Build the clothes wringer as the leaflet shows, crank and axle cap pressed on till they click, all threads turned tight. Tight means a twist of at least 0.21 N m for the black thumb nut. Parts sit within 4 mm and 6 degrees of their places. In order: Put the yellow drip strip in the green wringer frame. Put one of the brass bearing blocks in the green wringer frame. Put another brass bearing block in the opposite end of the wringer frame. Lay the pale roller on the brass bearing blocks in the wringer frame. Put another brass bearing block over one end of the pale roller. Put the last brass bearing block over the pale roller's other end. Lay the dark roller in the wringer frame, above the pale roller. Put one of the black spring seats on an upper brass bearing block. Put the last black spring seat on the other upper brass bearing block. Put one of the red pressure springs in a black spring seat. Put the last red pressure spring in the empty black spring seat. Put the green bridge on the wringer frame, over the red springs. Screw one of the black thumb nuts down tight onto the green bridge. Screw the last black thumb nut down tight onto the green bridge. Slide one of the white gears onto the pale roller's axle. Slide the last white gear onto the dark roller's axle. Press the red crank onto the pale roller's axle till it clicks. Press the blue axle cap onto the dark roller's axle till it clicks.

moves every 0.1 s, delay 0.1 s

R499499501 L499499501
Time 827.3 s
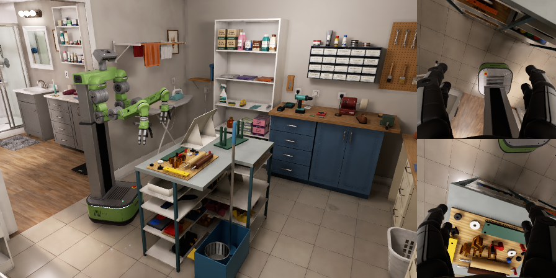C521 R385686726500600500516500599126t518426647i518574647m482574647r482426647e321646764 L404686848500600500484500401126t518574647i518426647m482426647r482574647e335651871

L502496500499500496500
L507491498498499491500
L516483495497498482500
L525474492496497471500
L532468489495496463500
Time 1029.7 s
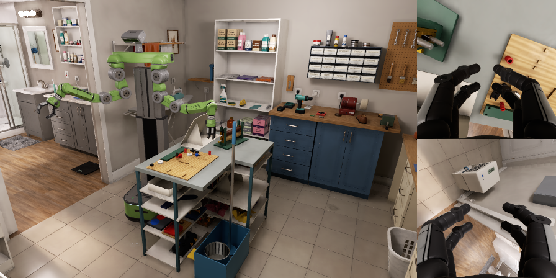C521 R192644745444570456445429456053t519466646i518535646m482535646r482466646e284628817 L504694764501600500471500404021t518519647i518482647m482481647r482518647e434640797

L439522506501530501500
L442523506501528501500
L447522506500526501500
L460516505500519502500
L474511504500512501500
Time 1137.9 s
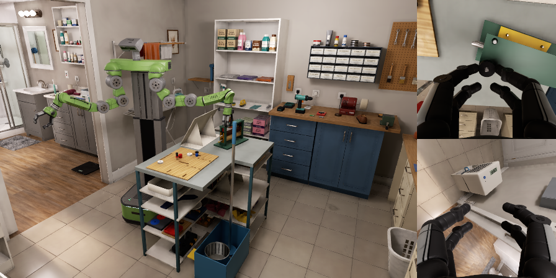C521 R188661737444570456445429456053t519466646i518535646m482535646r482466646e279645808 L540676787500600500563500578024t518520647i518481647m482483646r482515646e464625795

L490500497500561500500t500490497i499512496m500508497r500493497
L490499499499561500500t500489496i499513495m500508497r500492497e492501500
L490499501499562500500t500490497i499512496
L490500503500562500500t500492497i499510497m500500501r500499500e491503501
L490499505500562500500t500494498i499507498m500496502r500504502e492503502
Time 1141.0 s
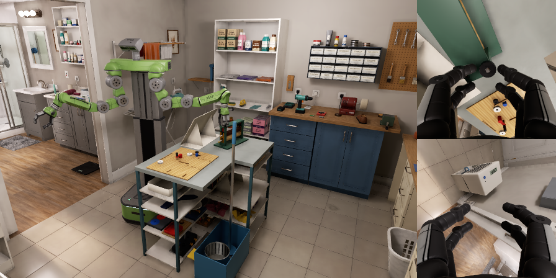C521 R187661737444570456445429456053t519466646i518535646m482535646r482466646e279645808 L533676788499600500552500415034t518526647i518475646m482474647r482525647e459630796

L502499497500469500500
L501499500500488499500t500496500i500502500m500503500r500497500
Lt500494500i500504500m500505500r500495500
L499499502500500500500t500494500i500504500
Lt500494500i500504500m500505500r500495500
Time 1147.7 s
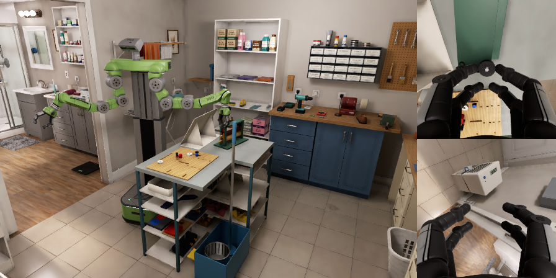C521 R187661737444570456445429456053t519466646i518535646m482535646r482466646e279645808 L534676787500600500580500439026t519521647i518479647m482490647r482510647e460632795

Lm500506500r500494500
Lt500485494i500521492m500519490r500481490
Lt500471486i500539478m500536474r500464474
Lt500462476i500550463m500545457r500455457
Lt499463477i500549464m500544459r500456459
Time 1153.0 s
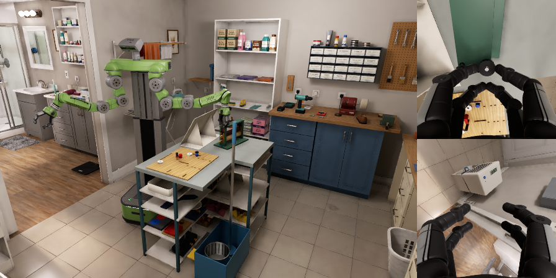C521 R187661737444570456445429456053t519466646i518535646m482535646r482466646e279645808 L534676787499600500576500435023t519520646i518481646m482494647r482506647e460631796

Lt500482492i500526488m500527484r500473484
Lt500469483i500543473m500542467r500458467
Lt500464478i500549464m500547457r500453457
Li500548465
L499498501500502499500m500546458
L498498503500511499500t499465479
L497498504500520500500
L496498505500525500500
L497498505500527499500
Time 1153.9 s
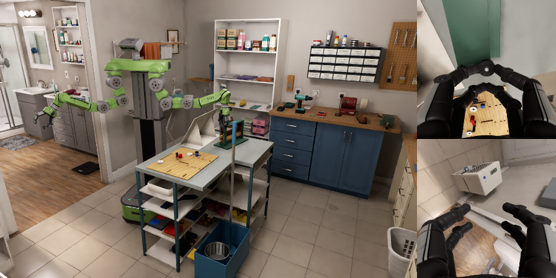C521 R187661737444570456445429456053t519466646i518535646m482535646r482466646e279645808 L533676787499600500563500422020t519518645i518482646m482496645r482504645e458631796

L499498507500527499500
L500498507500525499500
L502499506500517499500
L505498505
hold
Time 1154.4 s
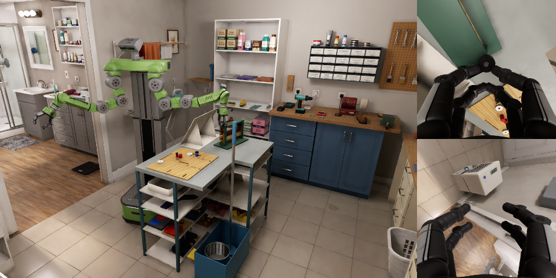C521 R186662737444571456444429456053t519466646i518535646m482535646r482466646e279645808 L530676788500600499530500405015t517515644i518483645m482496645r482504645e457630797

hold
Lt501483492i500527487m500528483r500472483
Lt501500500i500501500m500501500r500499500
Lt500501500i500499500m500499500r500501500
Lt500501500
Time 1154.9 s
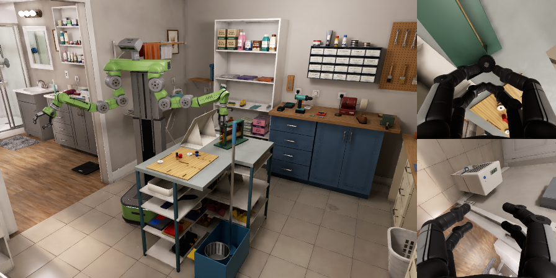C521 R187661736444571456445429456053t519466646i518535646m482535646r482466646e279645808 L531676789500600500530500405022t517518645i518481646m482493647r482506647e457630797

Lt500500499i500500499m500499499r500501499
L502500502500500500500t500500499i500499499m500498499r500501499
Lt501507500i500493500m500488500r500512500
L499499501t501509501i500491501m500483501r500517501
Lt501509501i500493501
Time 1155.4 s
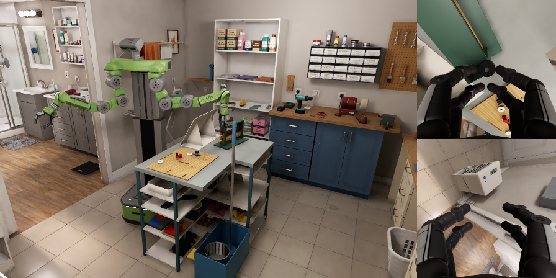C521 R188661736444570456445429456053t519466646i518535646m482535646r482466646e279645808 L532676789500600500529500404035t518526645i518475646m482484646r482516646e457629797

Lt501503501i500499500
Lt500498501i500503500r500504500
Lt500496501i500503500
Lt500496500
hold
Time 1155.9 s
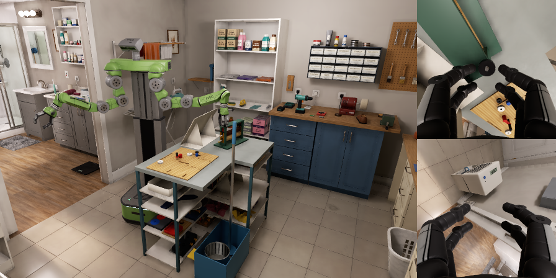C521 R187661737444570456445429456053t519466646i518535646m482535646r482466646e279645808 L532676789500600500529500404034t518525647i518475646m482475647r482525647e457629797

hold
L499494501
L498489501500498500500
L495484499500492500500
L491483496500484500500
L486487492500474500500
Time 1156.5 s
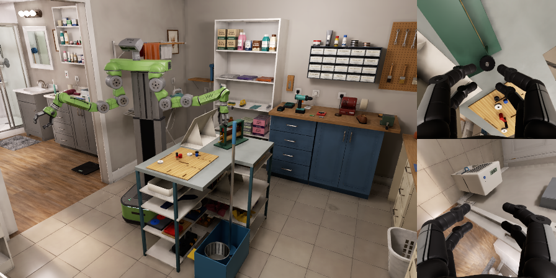C521 R188661737444570456445429456053t519466646i518535646m482535646r482466646e279645808 L530671788500600500540500408034t518525646i518475646m482475647r482525647e456627796

L481495489500467500500t500501500i500499500m500498500r500502500
L479503487500463501500
L479508486500461501500r500501500
L479512487500460501500i500499500
L479515487500461500500
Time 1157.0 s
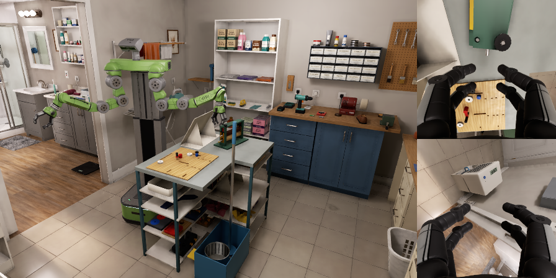C521 R187661737444570456445429456053t519466646i518535646m482535646r482466646e279645808 L520672781500600500588500452036t518526646i518474646m482474647r482526647e449635794

L479516488500461500500
L479517488500461501500
L479517488499460501500
L479516487499461501500
L479516487500461501500
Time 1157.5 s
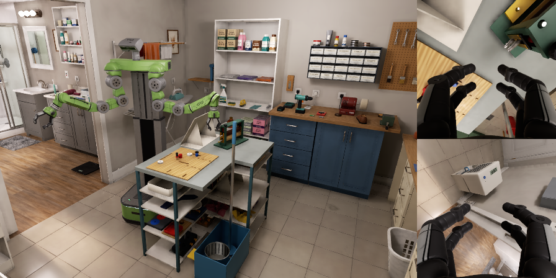C521 R187661737444570456445429456053t519466646i518535646m482535646r482466646e279645808 L511680775500600500599500514036t518526646i518474646m482473647r482526647e442644792

L479516487500461501500
L479516488500460500500
L479516488500460500500
L479516488500461501500
L480516487499461501500
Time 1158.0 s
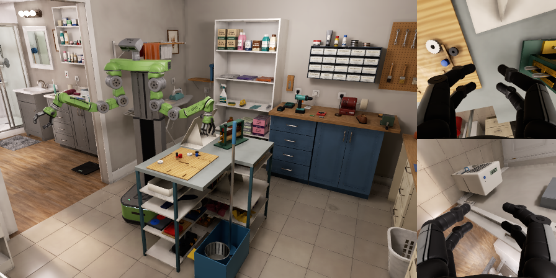C521 R187661737444571456445429456053t519466646i518535646m482535646r482466646e279645808 L500689768500600500567500575036t518526646i518474646m482473647r482526647e433653791

L480517487499460500500
L480518487500460500500
L479521487500461501500
L479524488500461501500
L480527488500462500500
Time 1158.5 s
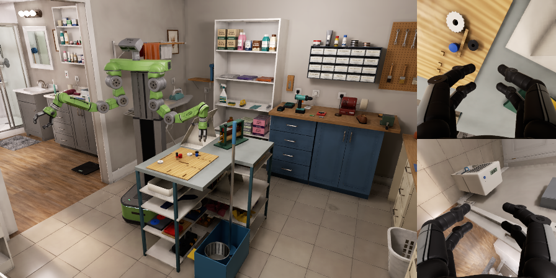C521 R187661737444571456445429456053t519466646i518535646m482535646r482466646e279645808 L488700760500600500496500600036t518526646i518474646m482473647r482526647e424665790

L482528489499465500500
L487522492499474500500
L492514496500483501500
L496506499500491501500
hold
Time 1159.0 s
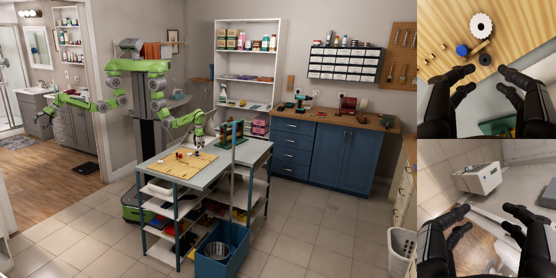C521 R187661737444571456445429456053t519466646i518535646m482535646r482466646e279645808 L482709756500600500456500590036t518526646i518474646m482473647r482526647e419673791

L499500501
hold
L500501501
L501503500
L501508499
L501515499500500499500
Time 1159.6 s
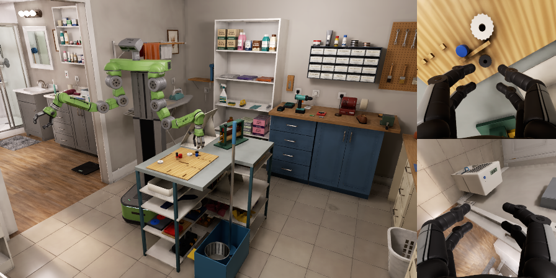C521 R187661737444571456445429456053t519466646i518535646m482535646r482466646e279645808 L482710755499600500455500590036t518526646i518474646m482473647r482526647e419674791

L501521500
L501521501
L500517501
L500511501
L500506501
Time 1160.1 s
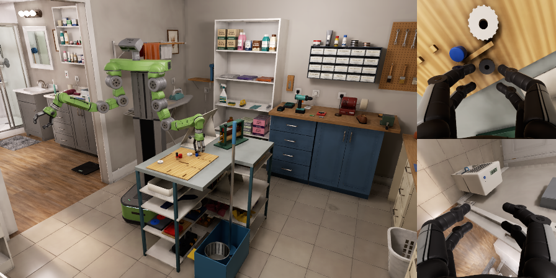C521 R187661737444571456445429456053t519466646i518535646m482535646r482466646e279645808 L483720755500600500455500590036t518526646i518474646m482473647r482526647e418676792

L500502501
Lt500498500i500502500m500504500r500497500
Lt500495500i500505500m500506500r500494500
hold
Lt500495500i500505500m500506500r500494500
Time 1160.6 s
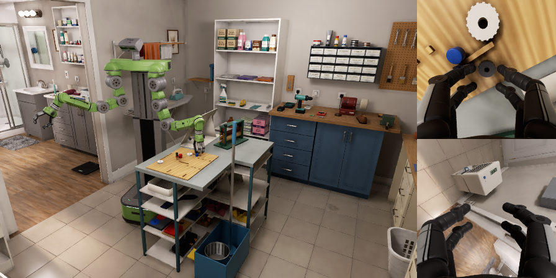C521 R187661737444571456445429456053t519466646i518535646m482535646r482466646e279645808 L483721755500600500455500590031t518523646i518476646m482477647r482523647e417676792

Lt500495500i500505500m500506500r500494500
Lt500495500i500505500m500506500r500494500
Lt500501500i500499500m500506500r500494500
Lm500506500r500494500
Lm500506500r500494500
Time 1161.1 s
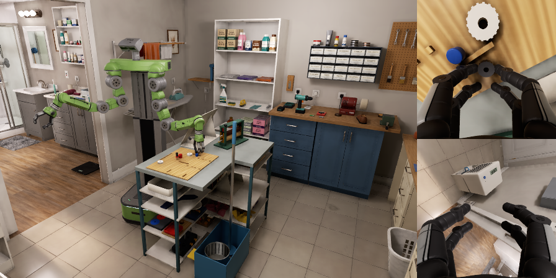C521 R187661737444571456445429456053t519466646i518535646m482535646r482466646e279645808 L483721755500600500455500590026t518520647i518478647m482486647r482515647e417676792

Lm500506500r500494500
Li500501500m500506500r500494500
Lm500506500r500494500
Lt500495499i500506498m500506497r500494497
Lt500488497i500516495m500514493r500486493
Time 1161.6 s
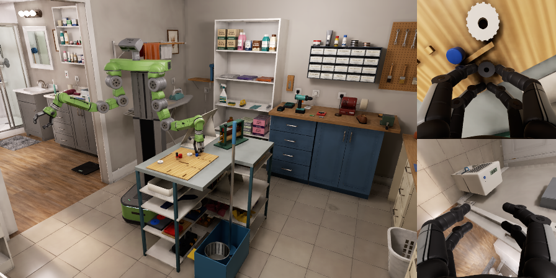C521 R187661737444571456445429456053t519466646i518535646m482535646r482466646e279645808 L483721755500600500455500590026t518521647i518479647m482493648r482507647e417676792

Lt500499500i500502500m500504499r500497499
Lt500494497i500510497m500511495r500489495
Lt500488495i500518493m500520490r500481490
Lt500484493i500523490m500524486r500476486
L500499501t500485494r500476487
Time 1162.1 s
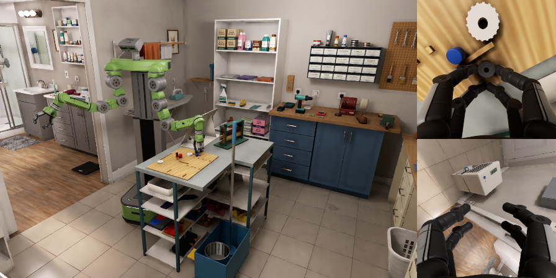C521 R187661737444571456445429456053t519466646i518535646m482535646r482466646e279645808 L483721755500600500455500590022t518519646i518481646m482495646r482506646e417676792

L500497501i500522491m500523487
L500495501
L500488501
L500480500
L499472494500502500500
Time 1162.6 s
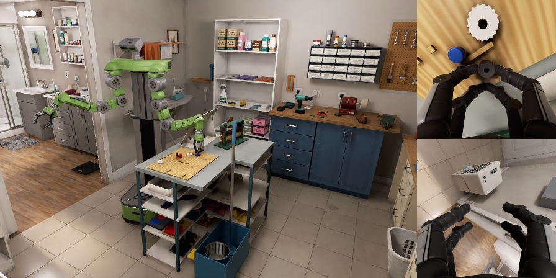C521 R187661737444571456445429456053t519466646i518535646m482535646r482466646e279645808 L483718755501600500455500590021t518518646i518481646m482495646r482505646e418675791

L497467485500505500500
L494464471500508500500
L491464459500511501500
L490464452500512501500
L490466453499512500500
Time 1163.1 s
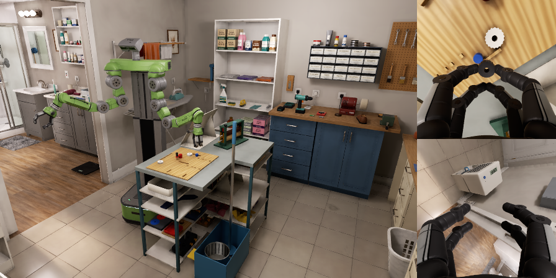C521 R187661737444570456445429456053t519466646i518535646m482535646r482466646e279645808 L480701741500600500467500595021t518518646i518481646m482495646r482505646e423664783

L493473463499510500500
L496483477499507500500
L498491490
Le499489500
hold
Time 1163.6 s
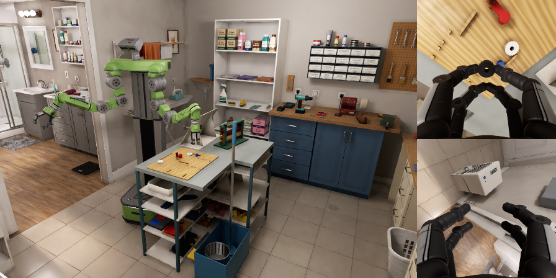C521 R187661736444571456445429456053t519466646i518535646m482535646r482466646e279645808 L477691727500600500479500598021t518518646i518481646m482495646r482505646e425657777

hold
Le499491501
Le499490501
L501499501
hold
Le499490501
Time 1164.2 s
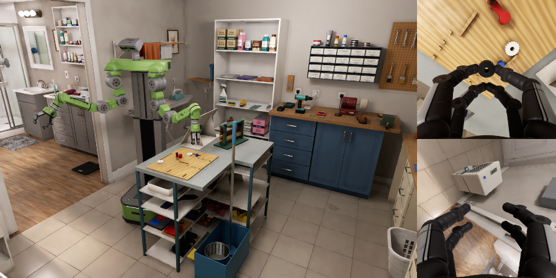C521 R187661737444571456445429456053t519466646i518535646m482535646r482466646e279645808 L477691727500600500479500598021t518518646i518481646m482495646r482505646e425657777

Le499491501
Le499491501
Le499491501
Le499491501
Le499490501
B497501500
B488503500
B475506500
B461509500
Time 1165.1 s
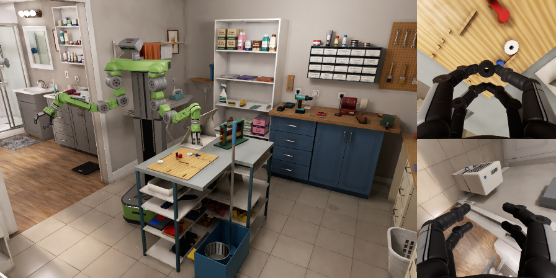C521 R189662739444571457444430456053t519466646i518535646m482535646r482466646e281645813 L479691730501600500479500598021t518518646i518481646m482495646r482505646e428657781

B450512500
B442514501
B438515501
B436515501
B438514500
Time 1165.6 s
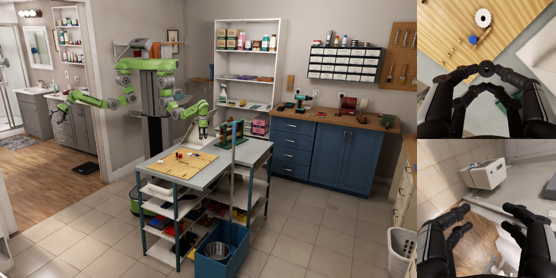C521 R203661765444570456445429457053t519466646i518535646m482535646r482466646e292645833 L493691756500600499479501598021t518518646i518481646m482495646r482505646e439657802

B444513500
B452512500
B462510500
B474506500
B487503500
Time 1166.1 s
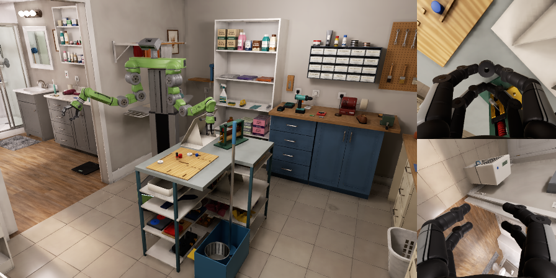C521 R215661788444570456445429457053t519466646i518535646m482535646r482466646e305645858 L505691779500600499479501598021t518518646i518481646m482495646r482505646e452657827

hold
hold
hold
hold
hold
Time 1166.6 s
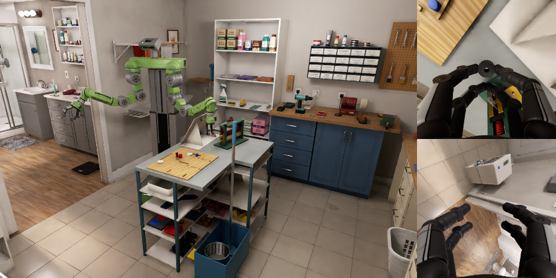C521 R215662788444571456445429456053t519466646i518535646m482535646r482466646e307645861 L505691779501600500479500598021t518518646i518481646m482495646r482505646e454657829

hold
hold
hold
hold
hold
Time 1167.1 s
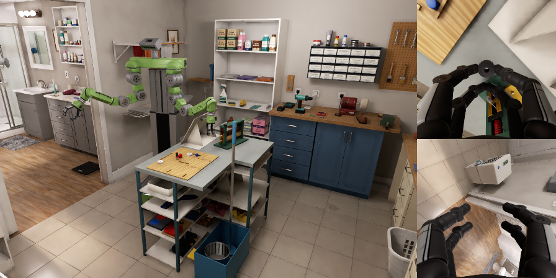C521 R216661789444571456445429456053t519466646i518535646m482535646r482466646e307645861 L506691780500600500479500598021t518518646i518481646m482495646r482505646e454657830

L503493505500498500500
L508485509500496500500
L516472515500493500500
L522463521500490500500
L528460527500487500500
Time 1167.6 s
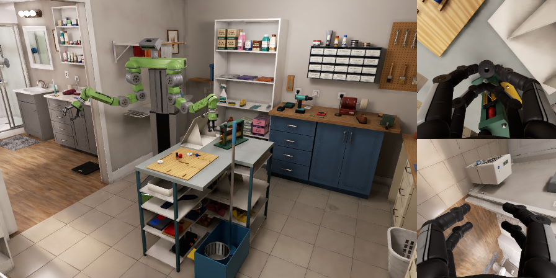C521 R216661789444570456445429456053t519466646i518535646m482535646r482466646e307645861 L511681785500600500470500595021t518518646i518481646m482495646r482505646e456647831

L533464531500485500500
L539472535500483500500
L543481538500481500500
L545489541500479500500
L546493542500479500500
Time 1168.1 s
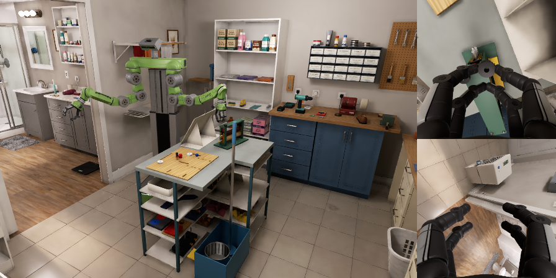C521 R215661789444571456445429456053t519466646i518535646m482535646r482466646e307645861 L531668803500600499442500581021t518518646i518481646m482495646r482505646e467634835

L546496542501479499500
L547498542501479499500
L546500542500478499500
L546500542500478499500
L546500542500479499500
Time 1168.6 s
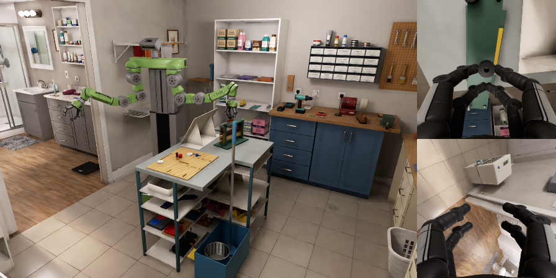C521 R216661789444571456445429456053t519466646i518535646m482535646r482466646e307645861 L555668825499600500415499553021t518518646i518481646m482495646r482505646e486632842

L546499542500479499500
L544501541500480498500
L540502537500481498500
L529503527500486498500
L518502517500491499500
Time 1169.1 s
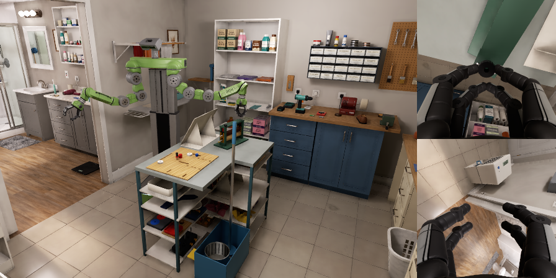C521 R216661789444570456445429456053t519466646i518535646m482535646r482466646e307645861 L576669844499600500402499522021t518518646i518481646m482495646r482505646e503626850

L508502508
Le496480500
hold
L499499499500500499500
Re498506499 L499499499
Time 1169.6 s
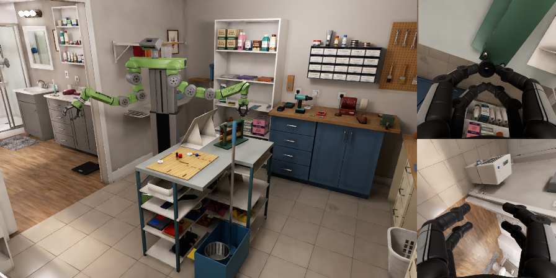C521 R216661789444570456445429456053t519466646i518535646m482535646r482466646e307645861 L579669846500600500402500519021t518518646i518481646m482495646r482505646e504625851

L499500497
L498501494
L499502491501500499500
L498506490
L498506493
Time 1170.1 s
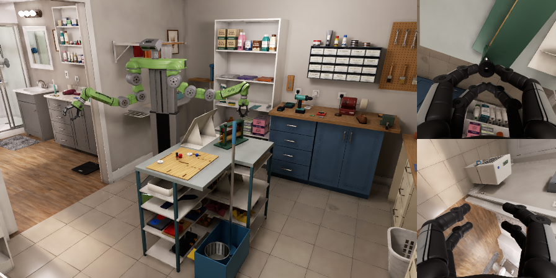C521 R216661789444570456445429456053t519466646i518535646m482535646r482466646e306646860 L578671842501600501402500519021t518518646i518481646m482495646r482505646e504627848

L498506497
L499504500
L499502501
hold
hold
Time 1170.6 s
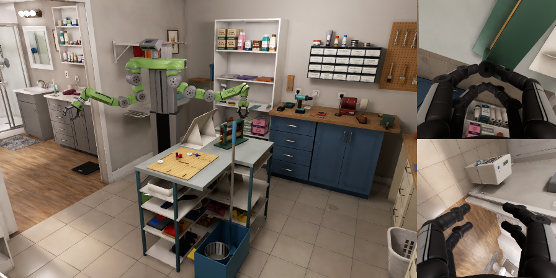C521 R216661789444570456445429456053t519466646i518535646m482535646r482466646e306646860 L578673841501600501402500519021t518518646i518481646m482495646r482505646e503628848

hold
L500494501
L499488501
L499489501
L499494501
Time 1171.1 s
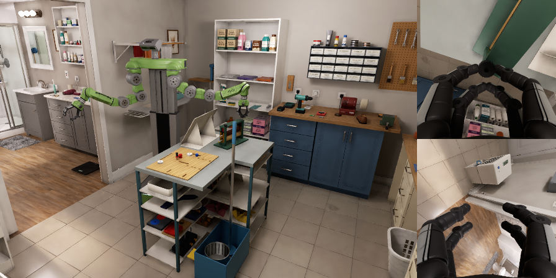C521 R216661789444570456445429456053t519466646i518535646m482535646r482466646e306646861 L578670841501600501402501519021t518518646i518481646m482495646r482505646e504627848

hold
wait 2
L499499501
L499500501
L499503502
L498505502
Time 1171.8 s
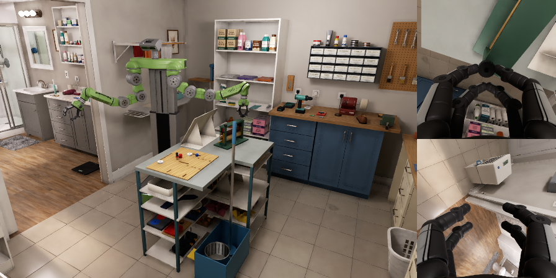C521 R216661789444570456445429456053t519466646i518535646m482535646r482466646e306646861 L578670841501600501402500519021t518518646i518481646m482495646r482505646e504627848

L498507502500500501500
L499506501
L499504501
L499501501
L499501501
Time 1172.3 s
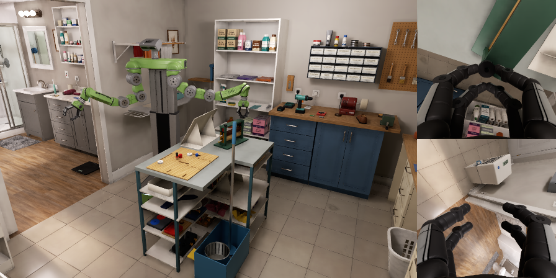C521 R216661789444570456445429456053t519466646i518535646m482535646r482466646e306646861 L578673841500600501402500519021t518518646i518481646m482495646r482505646e504627848

hold
hold
L499502501
L499504501
L499506501
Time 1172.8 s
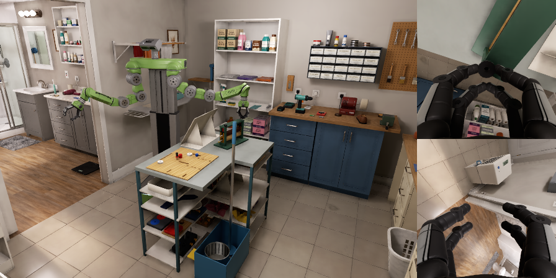C521 R216661789444570456445429456053t519466646i518535646m482535646r482466646e306646861 L578673841500600501402500519021t518518646i518481646m482495646r482505646e504628848

L499505500499504500500
L502503499499523500500
L504501497500544500500
L505499495500555500500
L504499493500558499500
